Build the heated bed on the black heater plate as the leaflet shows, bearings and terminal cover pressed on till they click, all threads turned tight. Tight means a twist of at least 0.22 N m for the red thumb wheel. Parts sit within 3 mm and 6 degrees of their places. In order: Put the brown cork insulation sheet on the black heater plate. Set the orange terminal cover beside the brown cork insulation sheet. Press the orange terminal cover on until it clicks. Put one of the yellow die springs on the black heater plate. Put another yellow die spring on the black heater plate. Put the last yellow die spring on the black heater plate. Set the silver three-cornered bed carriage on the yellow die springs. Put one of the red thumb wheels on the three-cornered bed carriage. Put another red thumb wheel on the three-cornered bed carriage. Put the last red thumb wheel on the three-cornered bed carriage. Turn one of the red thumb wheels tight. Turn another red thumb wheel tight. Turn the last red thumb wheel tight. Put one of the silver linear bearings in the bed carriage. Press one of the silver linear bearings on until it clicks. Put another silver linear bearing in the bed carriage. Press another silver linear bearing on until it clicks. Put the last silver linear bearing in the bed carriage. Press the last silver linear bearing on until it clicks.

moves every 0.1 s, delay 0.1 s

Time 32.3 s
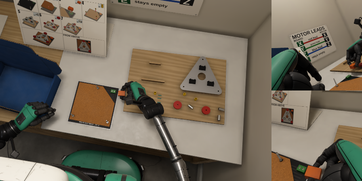C572 R482773335436577506510501600009t515529624i515563625m507544565r490542558l478541553e544729230 L414753309567564537460573445000t515464625i516443625m506456574r490460566l478461560e312690248

R479507511500506500500t502513496i502488496r500501498
Rm500500499
Rt501510497i501489497
Rt500506499i501494499
Rt500505499i501495499m500500501r500500501
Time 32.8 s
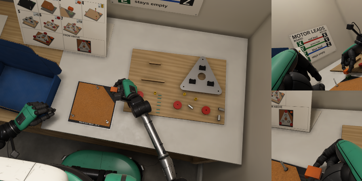C572 R475775340436576510517501599009t515530624i515563625m507545563r490543556l478542551e535736233 L414753309567564537460573445000t515464625i516443625m506456574r490460566l478461560e312690248

R500500500l501499501
R499501501m499499502r500499502
R498503501l501499501
R497504500
R497505500500499500500
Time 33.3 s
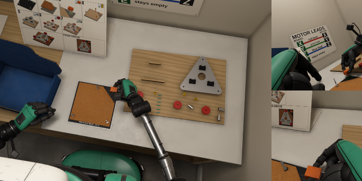C572 R474776340436577510517501599009t515529624i516563625m506544565r490542558l479541552e535736233 L414753309567564537460573445000t515464625i516443625m506456574r490460566l478461560e312690248

R497505500
R498503501
R498503500
R499502500
R500502500
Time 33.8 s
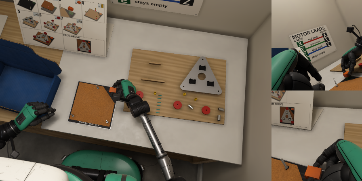C572 R473778340436576510516501599009t515529624i516563625m506544565r490542558l479541553e534737233 L414753309567564537460573445000t515464625i516443625m506456574r490460566l478461560e312690248

R500502500
R500502500
R500502500
R500502500
R501503500
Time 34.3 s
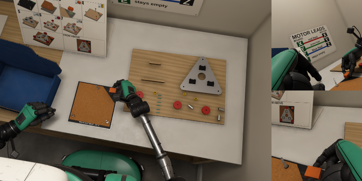C572 R473779340436576510516501599010t515529624i516563625m506544565r490542558l479541553e533737233 L414753309567564537460573445000t515464625i516443625m506456574r490460566l478461560e312690248

R501503500
R500504500
R500505500t500504499i500496499m500500501
R500503500t500501500i500499500m500500501
Rt500499500i500501500m500500499
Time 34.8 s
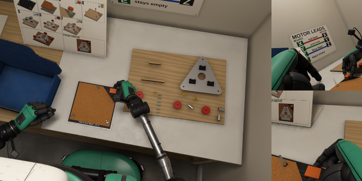C572 R473781340436577510516501599010t515529624i515563625m506544565r490542558l479541553e533737233 L414753309567564537460573445000t515464625i516443625m506456574r490460566l478461560e312690248

Rt500499500i500502500m500500499
Rt500498500i500502500
Rt500497500i500503500
Rt500497500i500503500m500500501
Ri500503500m500501504r500498503l500499503
Rm500500504l500499504
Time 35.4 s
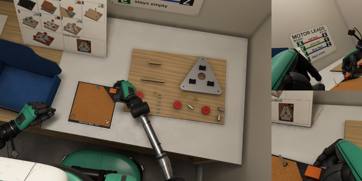C572 R473781340436577510516501599015t515525625i516567625m506544565r490542558l479541553e533737233 L414753309567564537460573445000t515464625i516443625m506456574r490460566l478461560e312690248

Rr500499506l500499503
Rm500498504l500500502
Rm500499504l500500502
Rr500500502
Rm500500502l500500502
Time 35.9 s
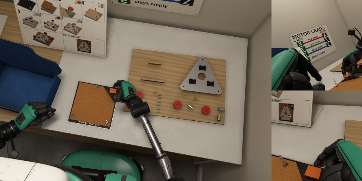C572 R473781340436576510516501599016t515524624i516569626m506542571r490540564l478540557e533737233 L414753309567564537460573445000t515464625i516443625m506456574r490460566l478461560e312690248

Rm500501502
R500499500l501500501
R501494500
R502489500
R502487500m500500501
R501488500499499498500t500504500i500496500
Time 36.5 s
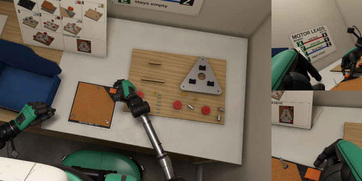C572 R474778340436577510516501599017t515524624i516569626m506543574r490540566l479540559e534737233 L414753309567564537460573445000t515464625i516443625m506456574r490460566l478461560e312690248

R499491500498499491500t500505500i500495500
R497495501497500485500t500505500i500495500
R495497501497500482500t500505500i500494500
R496498501497500481500t500504500i500494500
R496497502497501481500t500504500i500494500
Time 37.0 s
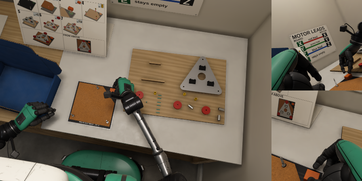C572 R473775340455589506516501599007t515531625i516562626m506543574r490540566l479540559e532737237 L414753309567564537460573445000t515464625i516443625m506456574r490460566l478461560e312690248

R496498502497501481500t500505500i501494500
R496499501497500481500t500505500i501494500
R496499501497500481500t500505500i501494500
R496499501498500481500t499505500i500494499
R495499501498500483500t499505500i500496499
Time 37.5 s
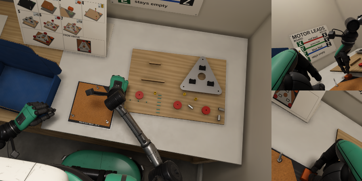C572 R473775341488599502518500598000t515538625i517554626m506543574r490540566l479540559e526738246 L414753309567564537460573445000t515464625i516443625m506456574r490460566l478461560e312690248

R497499501498500490500t500504500
Rt501510496i502489496m500500499r500500499
R501500500500500499500t501511496i502487496m500500497r500500497l500500497
Rt501504498i501494498
Rm500500497r500500497
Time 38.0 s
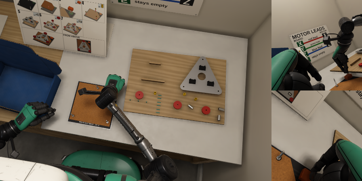C572 R473775341501600500518500598000t515540624i517550625m506543572r490540564l479540558e522738251 L414753309567564537460573445000t515464625i516443625m506456574r490460566l478461560e312690248

Rt500503499i500501500m500500497r500501498l500500498
Ri500501500m500500499r500501500l501500500
Rm500500501r500501501l500500501
Rm500500502r500500502l500500502
Ri500501500m500500502r500500502l500500502
hold
Rm500500501
Rt500504499
hold
Ri500502500
hold
R500503499
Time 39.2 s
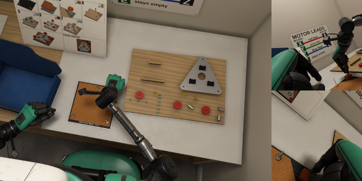C572 R473775341500600500518500598000t514538625i517549625m506543572r490541564l479540558e522738251 L414753309567564537460573445000t515464625i516443625m506456574r490460566l478461560e312690248

R500506498t500503499m500500501r500500501
R500507498
R500507499
R500508499t500504499
R501510499t501511497i501495498m500500499r500500499
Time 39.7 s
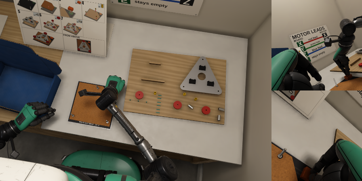C572 R472777341500600501518499598000t514537625i517549625m506543573r490541565l479540558e522739250 L414753309567564537460573445000t515464625i516443625m506456574r490460566l478461560e312690248

R501510500t502518493i502488494m500500498r500500498l500500499 L500500501
R501510500t503520492i503486493m500500497r500500497l500500498
Rt503520493i502487494m500500497r500500497l500500498
Rt504525490i504483491m500500497r500500497l501501498
R502507500t507536482i507471482m500500497
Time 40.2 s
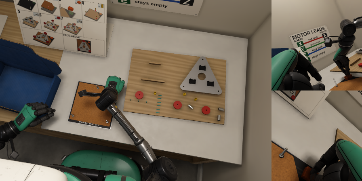C572 R472777340500600501518499598000t513539624i517548624m506543570r490541562l478540556e522739250 L414753308567564537460573445000t515464625i516443625m506456574r490460566l478461560e312690248

R502498500t505525488i504480489m500500499r499500500l501500500
R505487501500501500500t504505497i500501498m500500504r500500502l500499502
R515478500503503503500t504488501i498516501m500500506r500498503l500498503
R526477495505507506500t504487501i498516501r500499503e522494486
R529485493506510509500r500500502l500500502
